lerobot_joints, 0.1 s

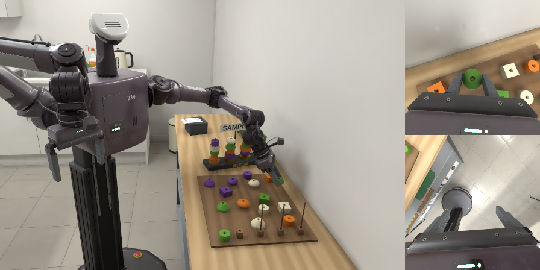R joints 10 137 19 129 -74 53 141, 332 -294 318, 0 0 -100, 0 -100 0, 110. L joints 57 68 -62 98 -60 -36 -55, 587 399 70, 54 21 -82, 35 -94 0, 45. Torso joints 729. Base. Camera 993 -640 702, -57 73 -38, 78 62 3
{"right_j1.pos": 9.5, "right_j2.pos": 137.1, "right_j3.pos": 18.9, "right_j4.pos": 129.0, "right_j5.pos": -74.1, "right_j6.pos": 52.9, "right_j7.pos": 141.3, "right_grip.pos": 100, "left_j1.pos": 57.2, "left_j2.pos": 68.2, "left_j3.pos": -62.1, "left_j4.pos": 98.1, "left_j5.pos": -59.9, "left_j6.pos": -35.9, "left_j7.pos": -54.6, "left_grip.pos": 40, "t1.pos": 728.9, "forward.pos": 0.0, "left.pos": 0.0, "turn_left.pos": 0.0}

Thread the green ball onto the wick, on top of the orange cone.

{"right_j1.pos": 9.6, "right_j2.pos": 137.1, "right_j3.pos": 19.0, "right_j4.pos": 129.1, "right_j5.pos": -74.1, "right_j6.pos": 52.9, "right_j7.pos": 141.3, "right_grip.pos": 100, "left_j1.pos": 59.2, "left_j2.pos": 73.8, "left_j3.pos": -58.9, "left_j4.pos": 102.0, "left_j5.pos": -66.5, "left_j6.pos": -33.0, "left_j7.pos": -50.2, "left_grip.pos": 32, "t1.pos": 728.9, "forward.pos": -0.1, "left.pos": 0.1, "turn_left.pos": 0.0}
